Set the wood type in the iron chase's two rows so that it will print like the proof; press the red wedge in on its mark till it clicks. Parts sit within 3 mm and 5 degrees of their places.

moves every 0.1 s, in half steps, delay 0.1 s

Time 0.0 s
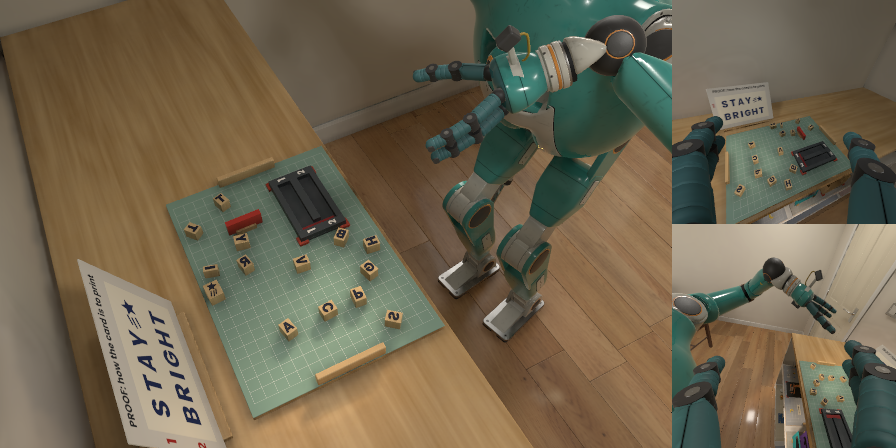C552 R538629481532531410413472460126t500425646i512574647m488574647e488644593 L526638409407535495495500600126t500575645i512426647m488426647e634656375

hold
R501492502e520474520 L501492502
R504478502498500501500e524458525 L504474502498500501500e497486502
R504464502e511460510 L504460502e496476505
R500466500e497474495 L500466500e500474507
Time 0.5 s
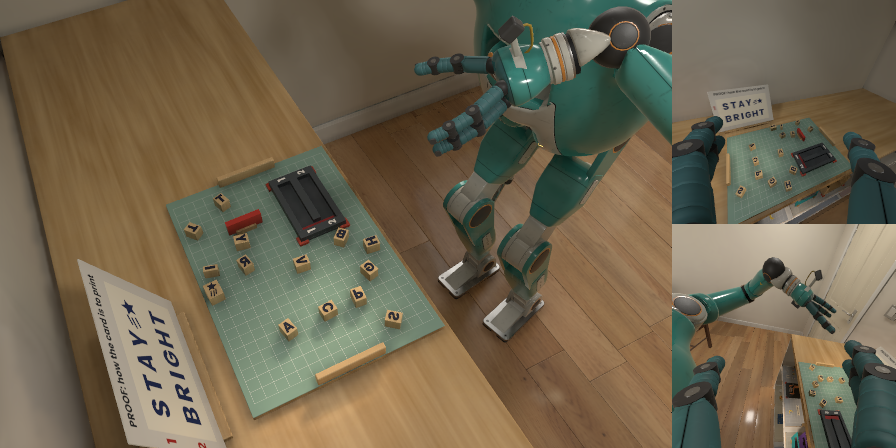C552 R539626482532530410413471460126t500425646i512574647m488574647e491639596 L527634409406534495495501600126t500575645i512426647m488426647e634654376

R496482498502500499500e491490489 L496488498502500499500e499486506
R495500496e490504485 L495502496502500499500
L496508498
R500498500 L500498500
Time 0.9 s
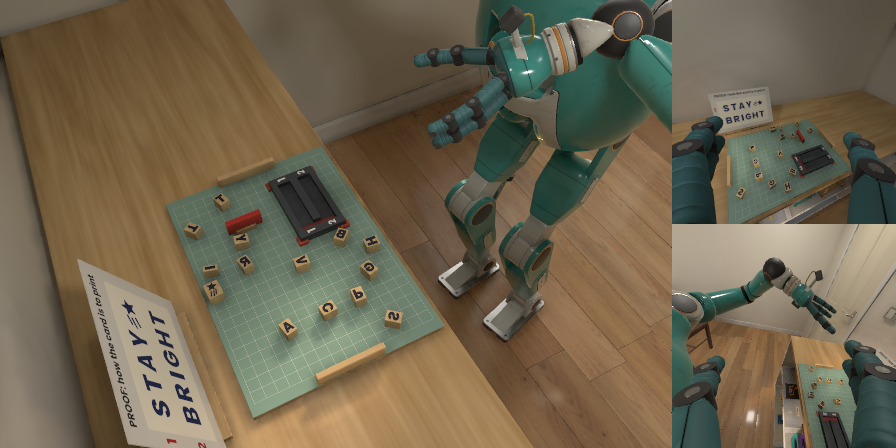C552 R538623481532531410413472459126t500425646i512574647m488574647e489637594 L526631408407535495495500600126t500575645i512426647m488426647e633651377

hold
hold
B501501500
B503503500
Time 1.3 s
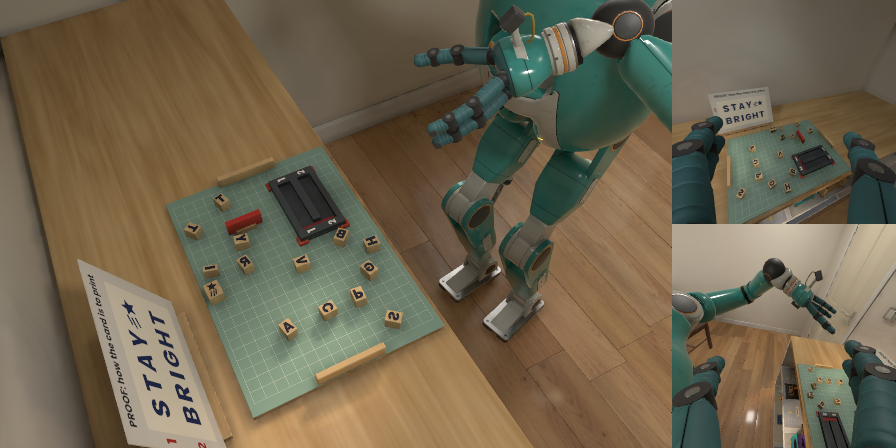C552 R538623481532531410413472460126t500425646i512574647m488574647e490637594 L526631408407535495495500600126t500575645i512426647m488426647e633651377

B507507501
B511512502
B515517502
B519521502
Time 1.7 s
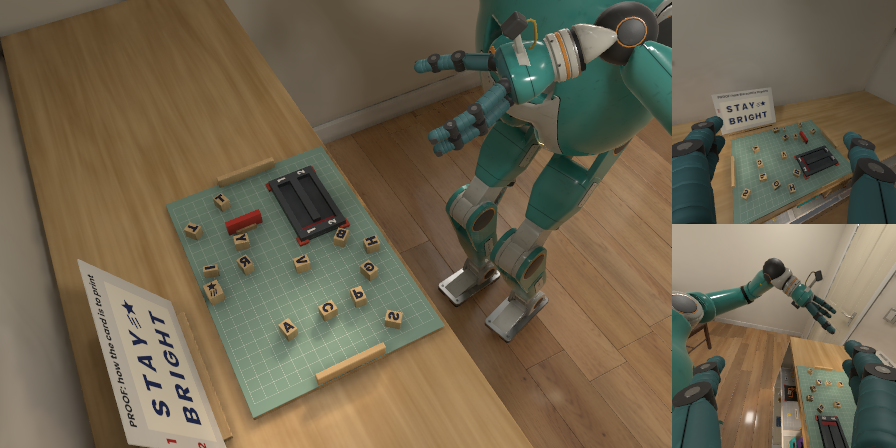C552 R538622475532530410413472459126t500425646i512574647m488574647e489637587 L526631402407535495494500600126t500575645i512426647m488426647e634651370

B522525503
B525528503
B528531503
B530533504
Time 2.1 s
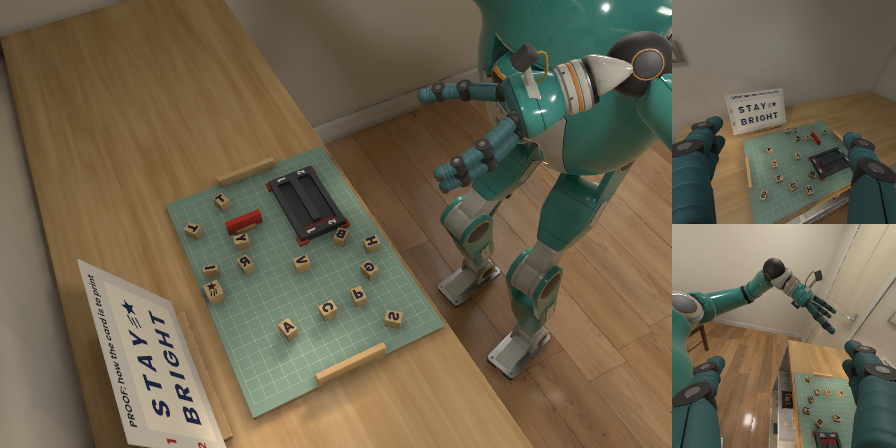C552 R538622458533530411414472459126t500425646i512574647m488574647e487637570 L526631385407535494493500600126t500575645i512426647m488426647e634651354

B531534504
B533536504
B534537504
B534538504
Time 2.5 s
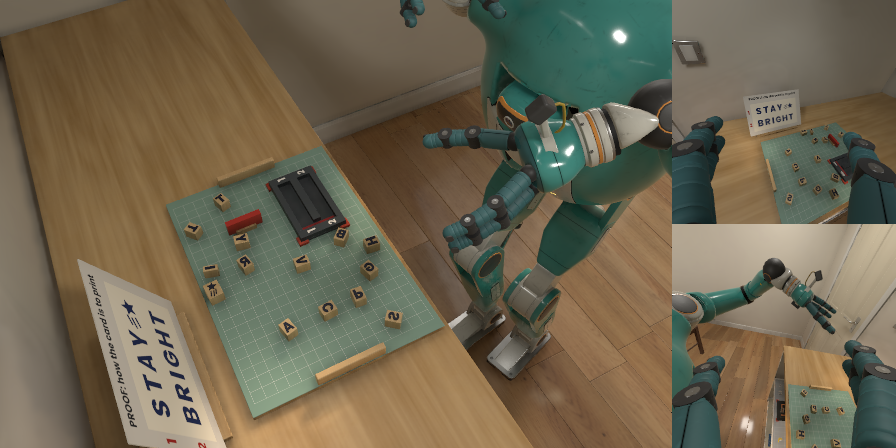C552 R537622436534531411414472457126t500425646i512574647m488574647e485637547 L527631363407535493492500600126t500575645i512426647m488426647e635651333

B533537504
B532536504
B531535504
B530533504
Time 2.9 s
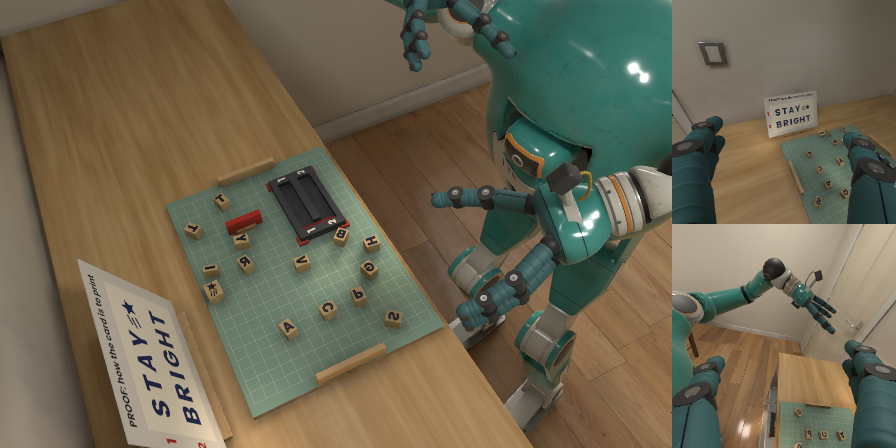C552 R537623413535531412415472456126t500425646i512574647m488574647e484637524 L527631340407535492491500600126t500575645i512426647m488426647e636651312

B528531504
B525527503
B522524502
B519521502
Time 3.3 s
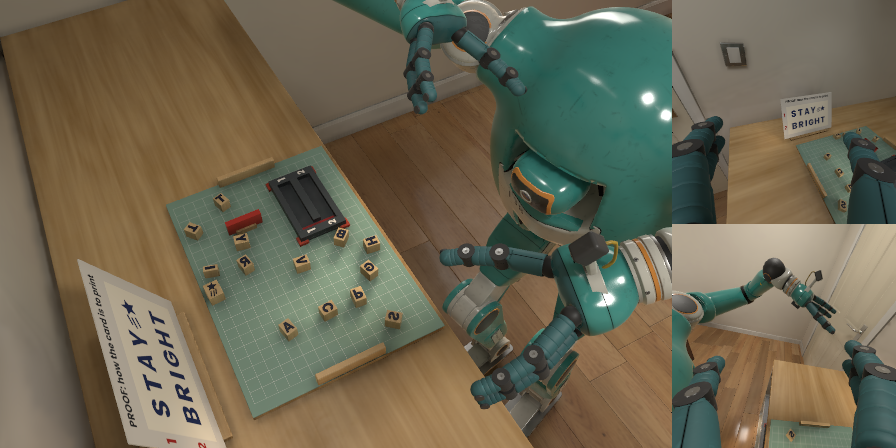C552 R537623395536531412415472455126t500425646i512574647m488574647e482637506 L528631322407535491490500600126t500575645i512426647m488426647e636651296

B515517502
B511513502
B508508501
hold
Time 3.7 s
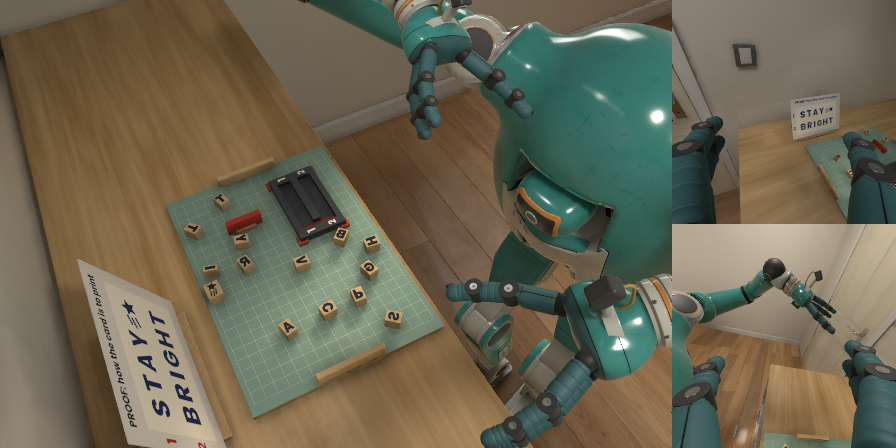C552 R537623387536531412415472455126t500425646i512574647m488574647e482637497 L529631314407535490490500599126t500575645i512426647m488426647e637651288

hold
hold
hold
hold
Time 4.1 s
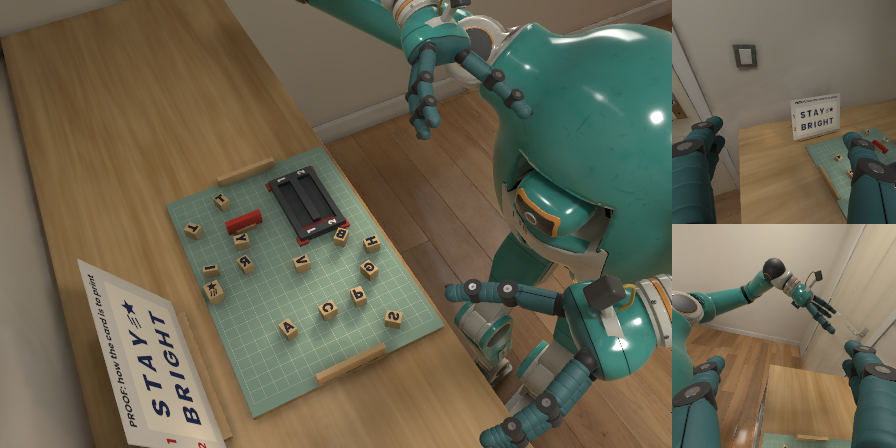C552 R537622388536531412415472455126t500425646i512574647m488574647e482637497 L528631314407535490490500599126t500575645i512426647m488426647e637651288

hold
hold
hold
R487508502506506501500t500506500i500494500m500494500
R469520501514512503500t500512500i500488500m500488500
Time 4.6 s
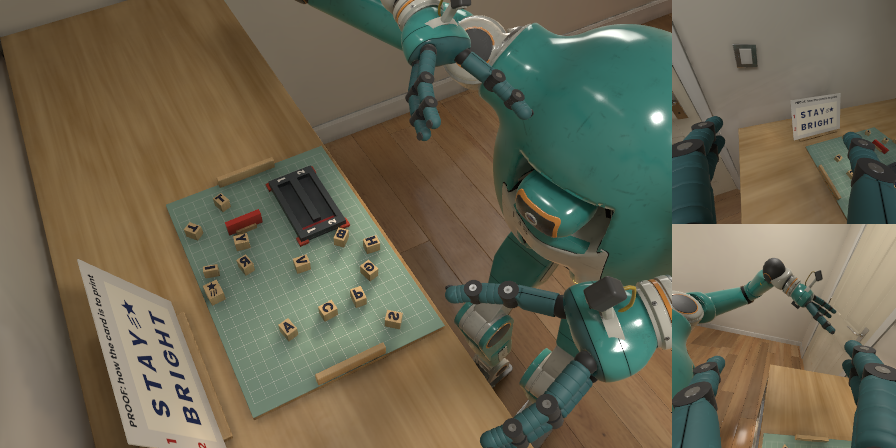C552 R536623387536531412415472455126t500425646i512573647m488573647e482636498 L528631314407535490490500599126t500575645i512426647m488426647e637651288

R443536501524522504500t500511500i500489500m500489500
R421550504534532504500t500509499i500490499m500490499
R408558505538538507500t500507500i500490500m500490500e528458520
R402562504540542510500t500506500i500490500m500490500e505472497
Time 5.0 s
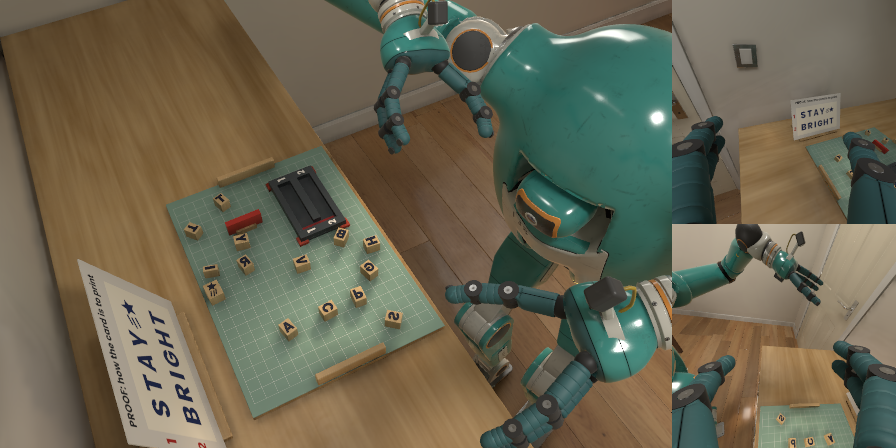C552 R522632388518550415408477467102t500439646i512559647m488559647e487630503 L528631314407535490490500599126t500575645i512426647m488426647e637651288

R398564504538546511500t500506500i500495500m500495500e479498468
R395566504538550511500t500507500i500496500m500496500e462514449
R392568503536552512500t500501500i500496500m500496500e457520435
R396568501535550513500t500498500i500498500m500498500
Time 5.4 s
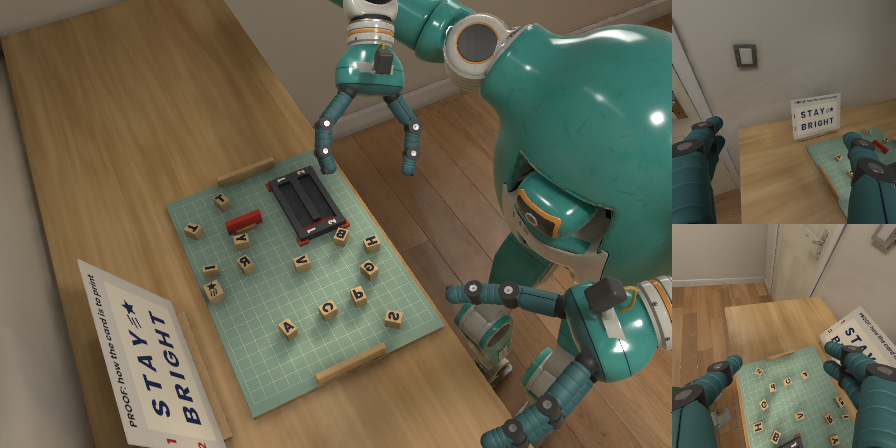C552 R499647390487572432403476493087t500447646i512551647m488551647e481632493 L528631314407535490489500599126t500575645i512426647m488426647e637651288

R403564501530548514500t500502500
R416554500526542514500t500511500i500492500m500492500
R441538500518530512500t500503500i500501500m500501500
R467524500510518508500i500502500m500502500
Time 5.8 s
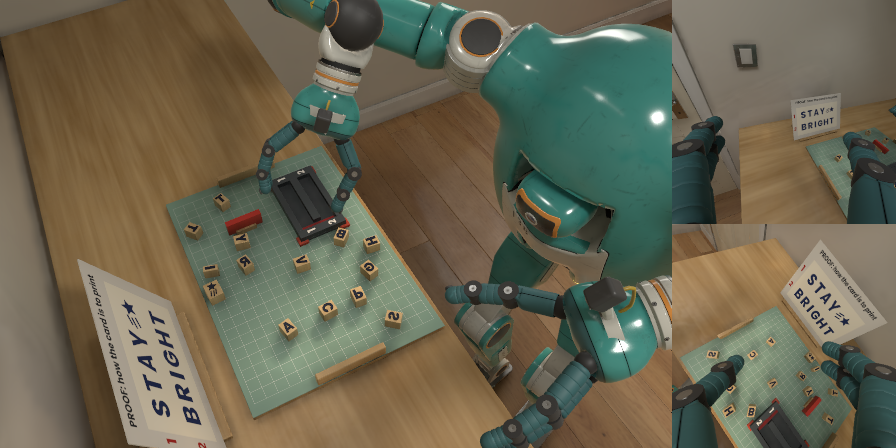C552 R478660391462582457408466519078t500452646i512546647m488546647e475636482 L528631314407535490489500599126t500575645i512426647m488426647e637651288

R486510500505510504500
R494504499
hold
hold
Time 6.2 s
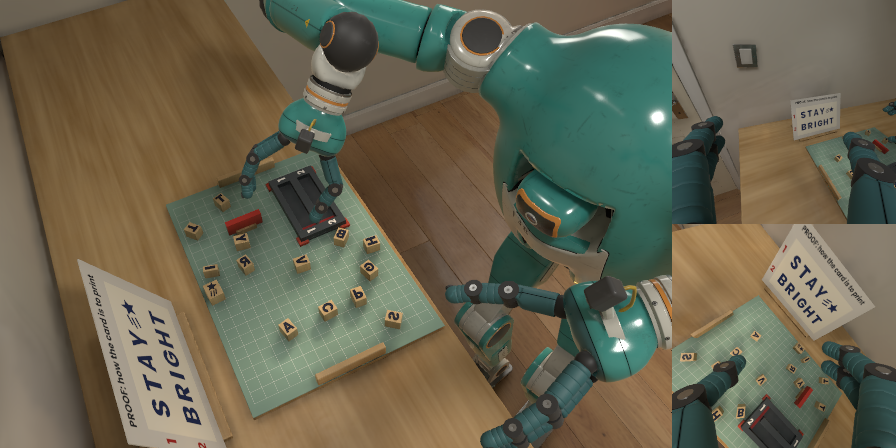C552 R475662391457582462410463523084t500449646i512550647m488550647e474637480 L528631314407535490490500599126t500575645i512426647m488426647e637651288

hold
R504502502506490506500t500508500i500493500m500493500
R505504504515476509500t500513500i500489500m500489500
R507510510528458518500i500489500m500489500
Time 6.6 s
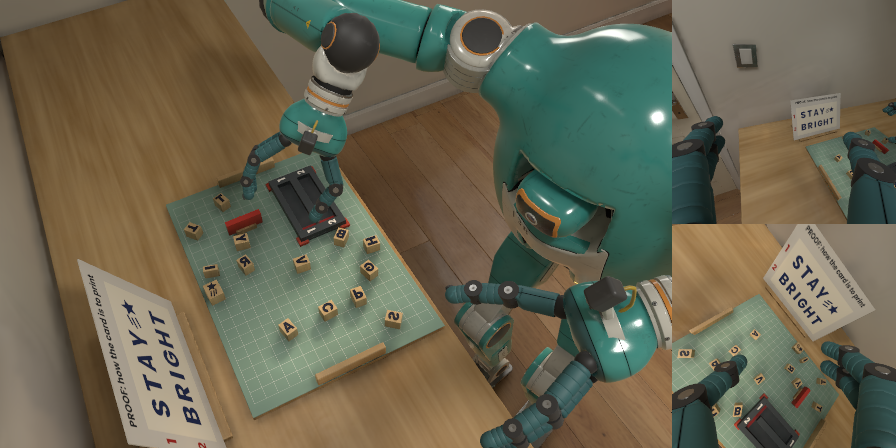C552 R476662392457582463410459513072t500455646i512544647m488544647e474637480 L528631314407535490490500599126t500575645i512426647m488426647e637651288

R509514513538440525500i500488500m500488500
R511518517545428528500t500506500i500488500m500488500
R511520517550422529500t500508500i500493500m500493500
R511522517552420528500t500509498i500495499m500495499
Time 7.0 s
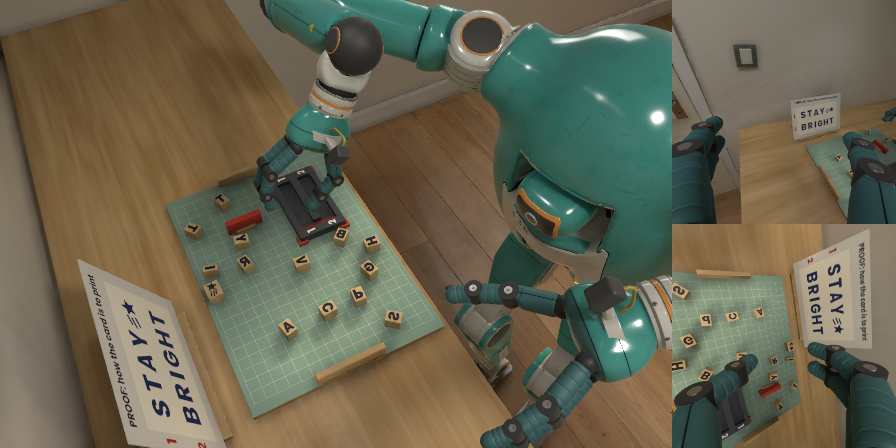C552 R478666395458585469428448454049t500465646i512531647m488531647e474637480 L528631314407535490490500599126t500575645i512426647m488426647e637651288

R513522516550418525500t500503500i500496500m500496500
R514524517550418525500t500504499i500496499m500496499e501492502
R512526518550416522500t500514497i500489498m500489498e502494499
R512526518549416521500t500504499i500497499m500497499
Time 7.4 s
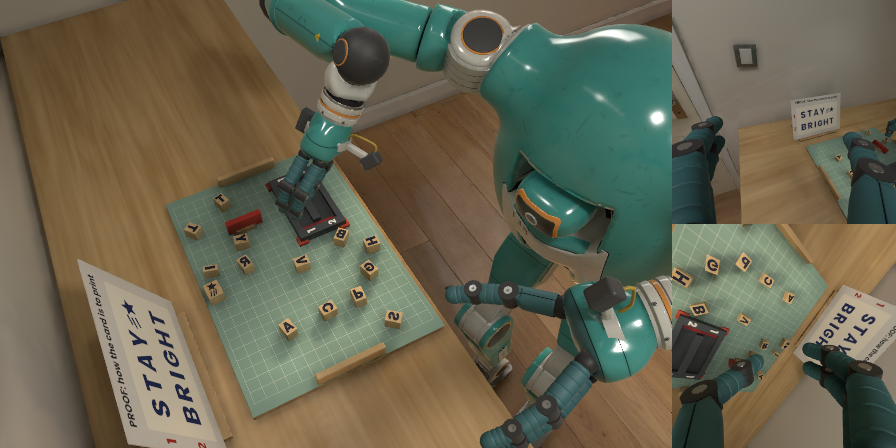C552 R481671399459588477481467407035t500473644i512526646m488526646e474636479 L528631314407535490490500599126t500575645i512426647m488426647e637651288

R513528516550416518500t500511497i500492498m500492498
R513530516549416516500t500494502i500505501m500505501
R511532517548414514500
R512534518549412513500t500493502
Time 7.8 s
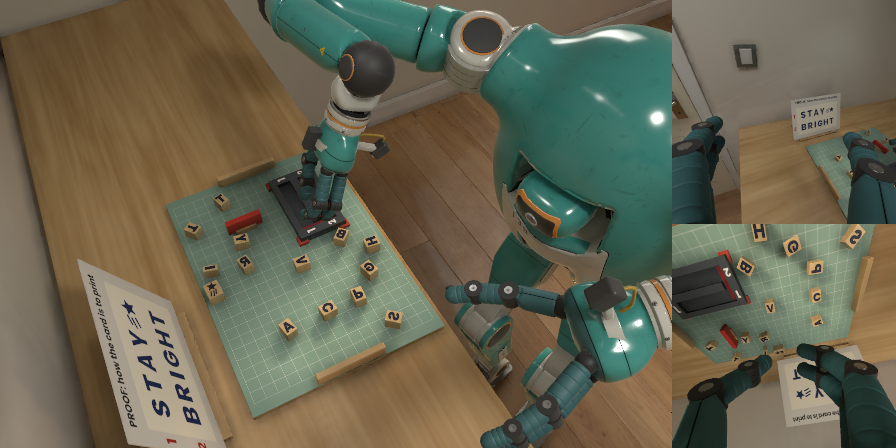C552 R483678403461591485545504411034t500474645i512525646m488525646e474638479 L528631314407535490490500599126t500575645i512426647m488426647e637651288

R512534518548412512500i500502501m500502501
R511534517547412510500
R511536517545414507500
R514538517547412506500e497508495
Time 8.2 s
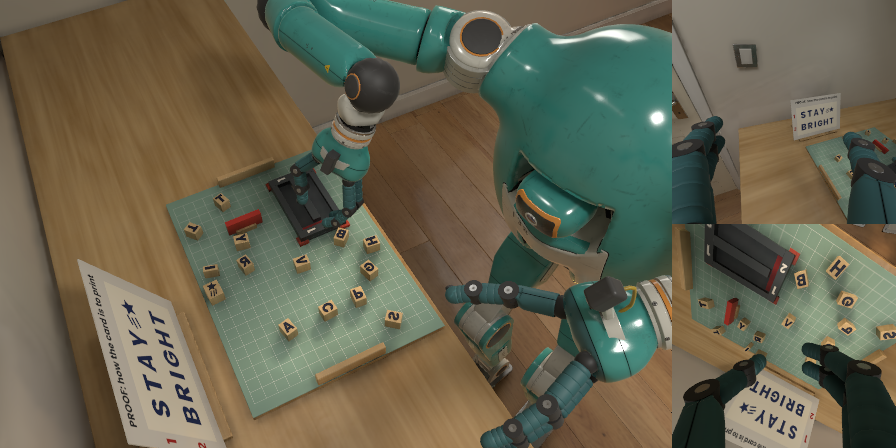C552 R486686407463592492587532463038t500472645i512527647m488527647e473640478 L528631314407535490490500599126t500575645i512426647m488426647e637651288

R514538517545412504500e499504491
R511538517546412501500
R511542517545410499500
R511544517544410498500
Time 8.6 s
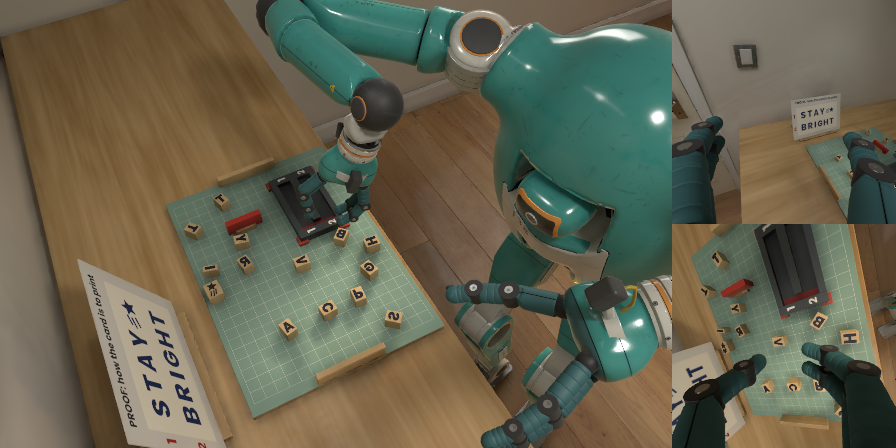C552 R489694411465594500587533537038t500472645i512527647m488527647e472642476 L528631314407535490490500599126t500575645i512426647m488426647e637651288

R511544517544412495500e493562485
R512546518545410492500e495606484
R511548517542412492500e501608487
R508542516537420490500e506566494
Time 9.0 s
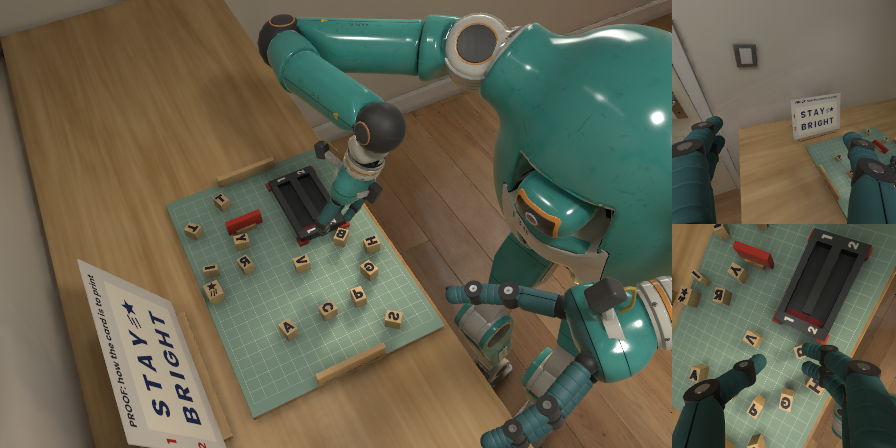C552 R491704415467594508543507590038t500472645i512527647m488527647e472660473 L528631314407535490490500599126t500575645i512426647m488426647e637651288

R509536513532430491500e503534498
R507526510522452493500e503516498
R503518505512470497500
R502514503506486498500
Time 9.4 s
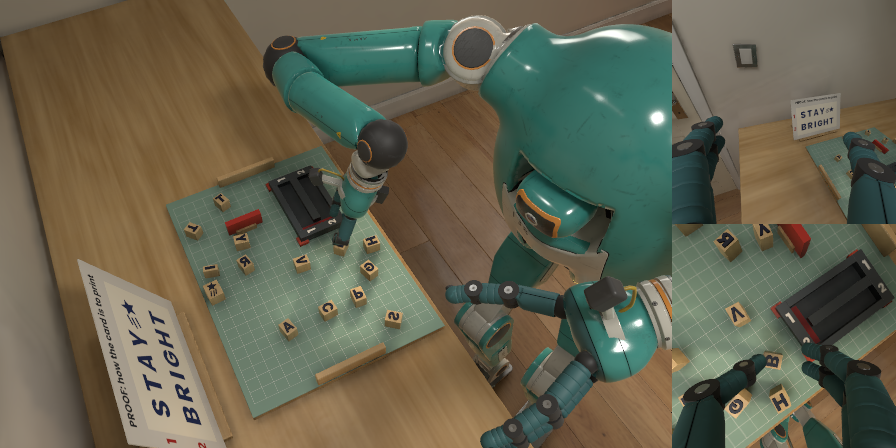C552 R493710417468594513506489599038t500472645i512527647m488527647e472665473 L528631314407535490490500599126t500575645i512426647m488426647e637651288

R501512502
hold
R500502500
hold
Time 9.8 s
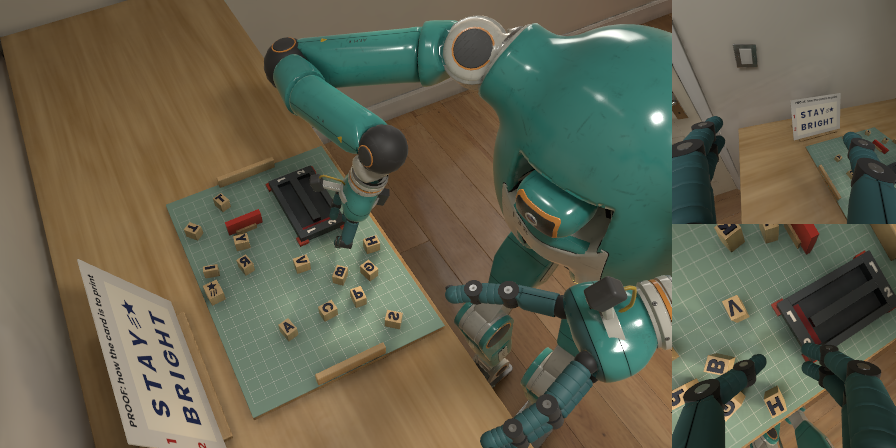C552 R493712418468594513504488599038t500472645i512527647m488527647e473666474 L528631314407535490490500599126t500575645i512426647m488426647e637651288

hold
hold
R496488457491500479500e496472493
R492478414484500460500e490452485
R490490404482502457500e492474481
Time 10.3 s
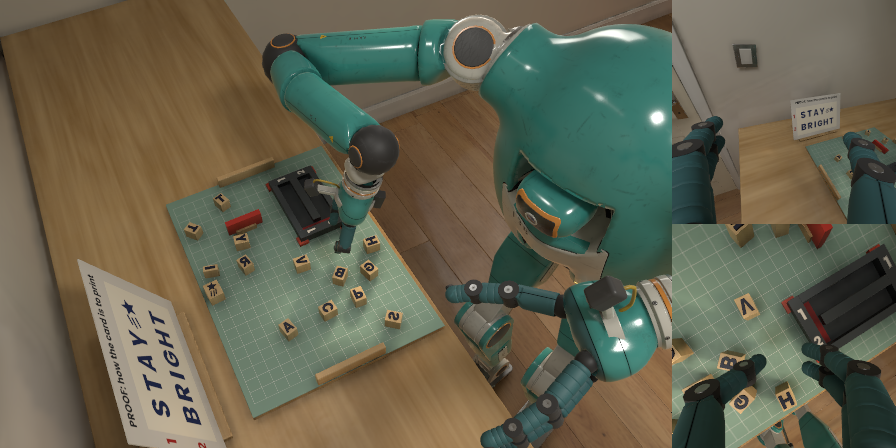C552 R492710409482598508503492600038t500472645i512527647m488527647e471661472 L528631314407535490490500599126t500575645i512426647m488426647e637651288

R492506417483502463500
R496510453490500478500
R497504485495500492500
hold
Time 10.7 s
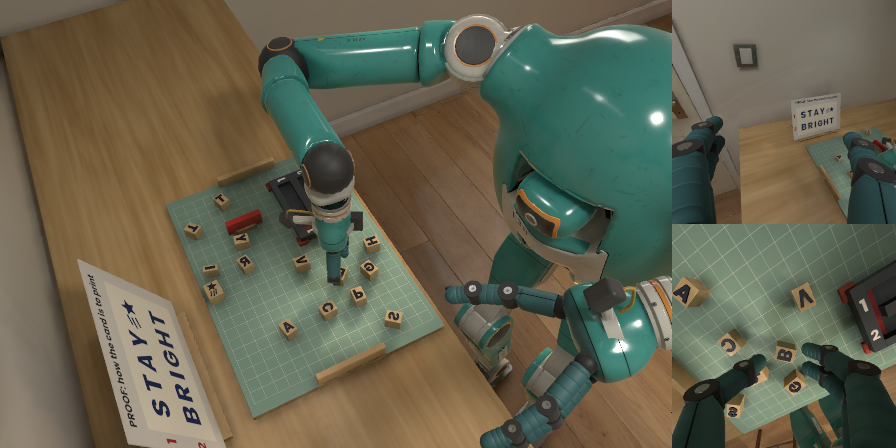C552 R492712397500600501503499600038t500472645i512527647m488527647e471662469 L528631314407535490490500599126t500575645i512426647m488426647e637651288

hold
hold
hold
R500514500t500505500i500495500m500495500
R501526502
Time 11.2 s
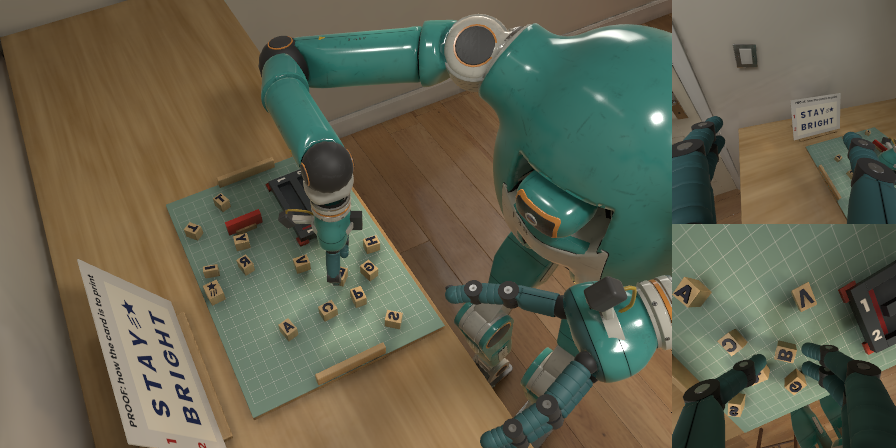C552 R492712397500600500503500600038t500472645i512527647m488527647e471662469 L528631314407535490490500599126t500575645i512426647m488426647e637651288

R501528502i500495500m500495500
R501524502t500505500i500495500m500495500
R500516500i500495500m500495500
R500506500501502502500t500502500i500498500m500498500
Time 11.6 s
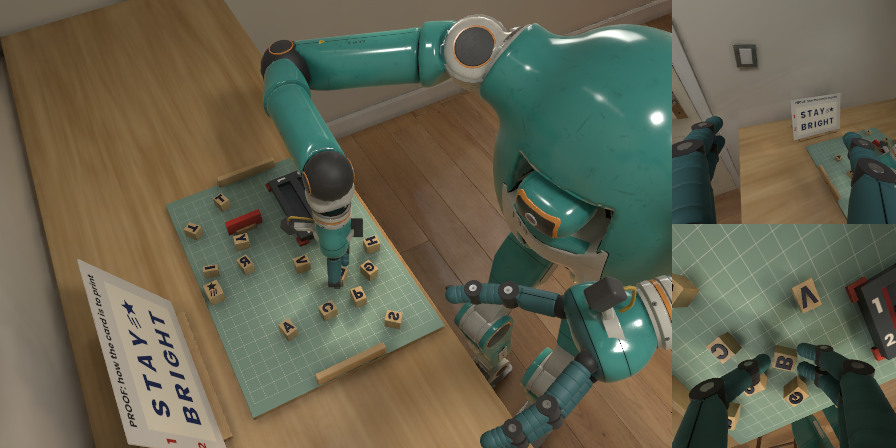C552 R492717398500600500503500600025t500478645i512521647m488521647e472665470 L528631314407535490490500599126t500575645i512426647m488426647e637651288

Rt500507498i500494498m500494498
R500498500500500500500t500513495i500490496m500490496
R500488500t500514494i500489496m500488496
R500476500500502500500t500511496i500494498
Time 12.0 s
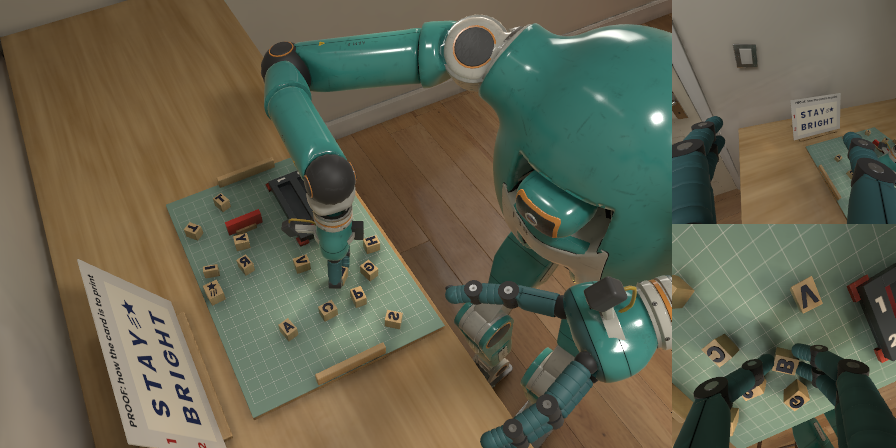C552 R492717398499600501504499600016t500483644i512512644m488520646e472665470 L528631314407535490490500599126t500575645i512426647m488426647e637651288

R499464506502512499500t500509497m500486496
R495458515502528499500t500508498i500500501m500488497
R491462527502554499500t500506498i500501501m500490497
R488472536503578498500t500505499i500502501m500491497
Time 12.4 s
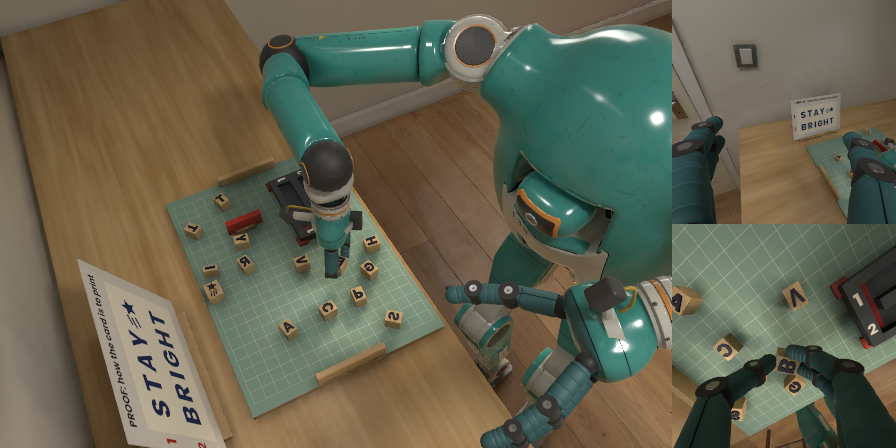C552 R491709400500600501520499598014t500484644i512510644m488520647e471660472 L528631314407535490490500599126t500575645i512426647m488426647e637651288

R488486544505592497500t500502499i500503501m500492497
R486496548507598496500t500501500i500504501m500494498
R486500548507600496500t500499500i500504501m500495498
R486500548506602498500m500496499
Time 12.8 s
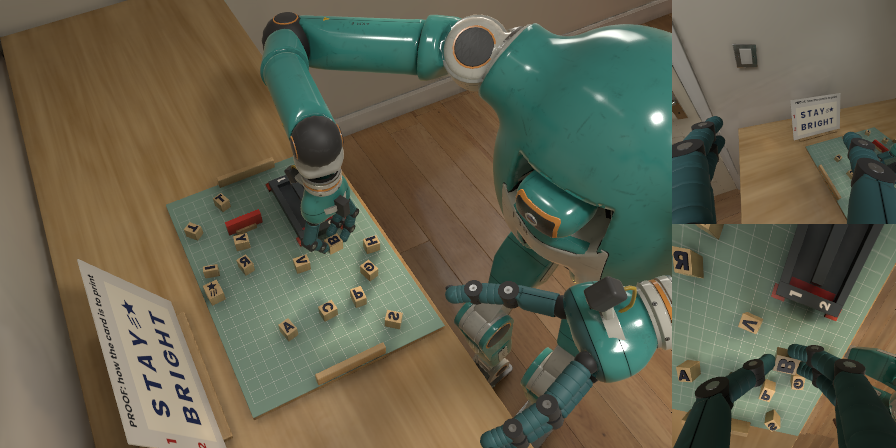C552 R488707410503600504578495562018t500482645i512513645m488519647e474655483 L528631314407535490490500599126t500575645i512426647m488426647e637651288

R486500548507602500500t500502500m500495499
R486500548510602501500t500506498i500499499m500494498
R484500549510602501500t500508497i500496499m500492498
R486500548510600501500i500497500
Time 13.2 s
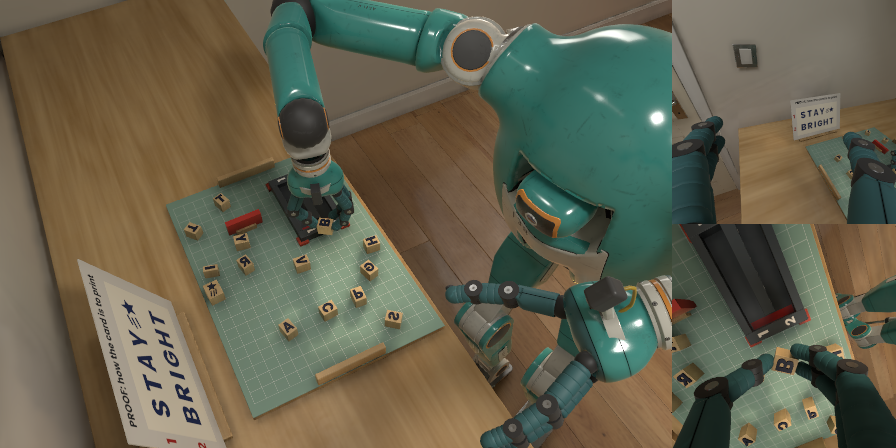C552 R485707421506600505599494489018t500481645i512514645m488519647e478648494 L528631314407535490490500599126t500575645i512426647m488426647e637651288

R486500548511600502500t500506498i500498500
R486500548511600502500t500505499m500493498
R486500548511600502500t500503499i500501500
R484500549512602504500t500502499m500494498
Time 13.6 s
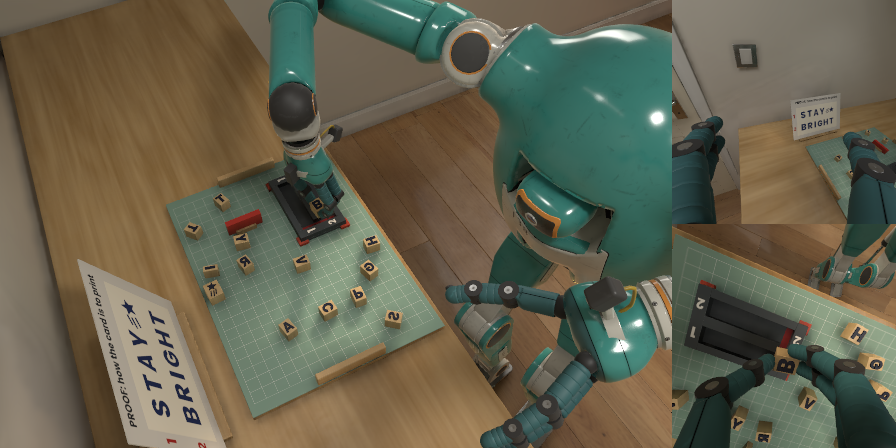C552 R483707431509599507565500424017t500482645i512512645m488519647e484638502 L528631314407535490490500599126t500575645i512426647m488426647e637651288

R484500549512600504500t500501500i500503501m500495499
R486500548513600506500m500496499
R486498548515600505500t500503499m500494498
R484498546515598505500t500503499m500495498
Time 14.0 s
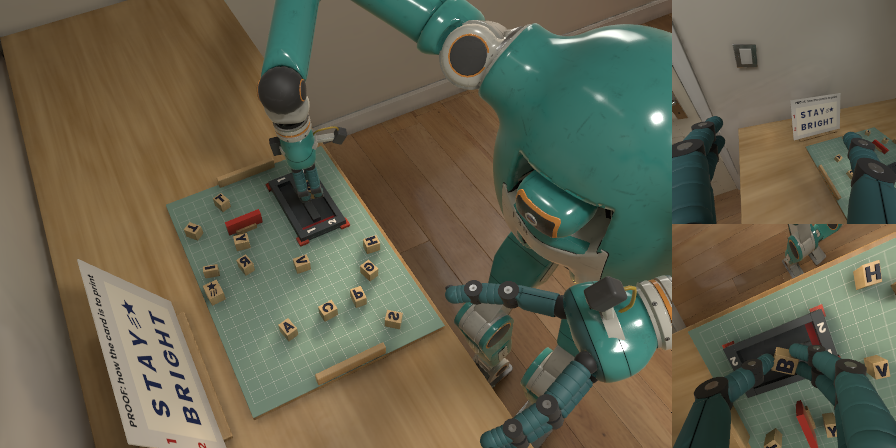C552 R480707442512599509493510401019t500481645i512515646m488519647e491628507 L528631314407535490490500599126t500575645i512426647m488426647e637651288

R487500542513590506500m500495499
R488502536512578507500
R491508527510554505500
R495514515507532503500
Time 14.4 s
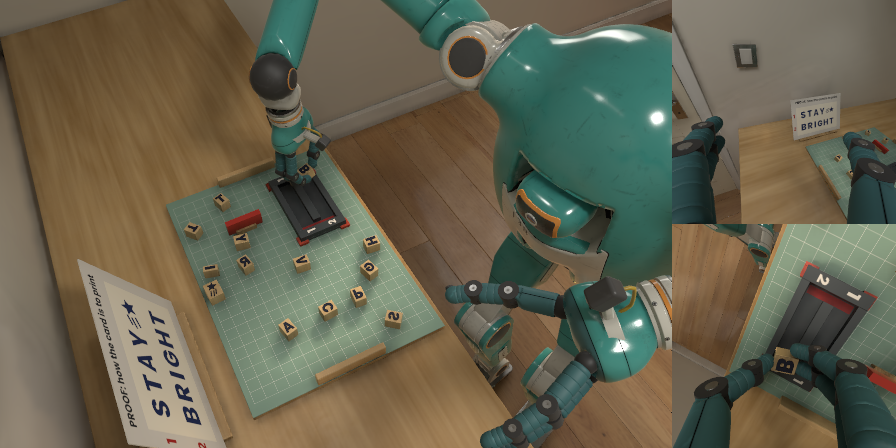C552 R477707451513598511436517425019t500481645i512515646m488519647e496621509 L528631314407535490490500599126t500575645i512426647m488426647e637651288

R497522507503514501500
R499522503500504500500t500502499m500496498
R500514500t500502500m500496499
Ri500501500
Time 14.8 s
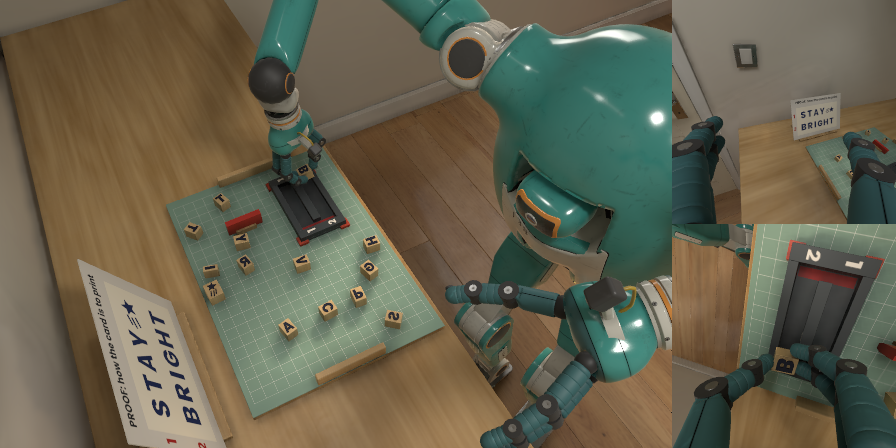C552 R477711452514598511428518433019t500481645i512515646m488519647e495622508 L528631314407535490490500599126t500575645i512426647m488426647e637651288

Rt500503499i500499500m500495499
Rt500503499i500500501m500496499
Rt500502499
Ri500501500m500497499
